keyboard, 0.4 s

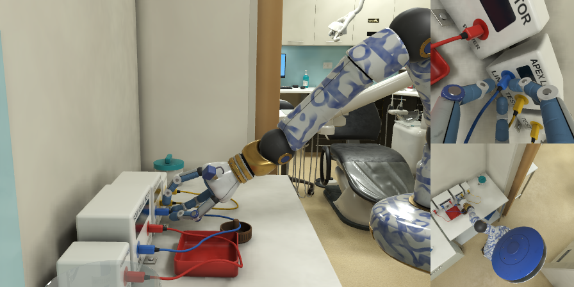R -86 315 852, -85 52 -1, -26 -42 87, 24, tips 0 -20 147, 17 9 146, -18 10 147. Base. Camera 1269, 0 20 98, 100 0 0

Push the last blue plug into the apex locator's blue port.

> d11 r13 s3 l2 z3 thumb 0 -1 0 index 2 1 0 middle -1 1 0
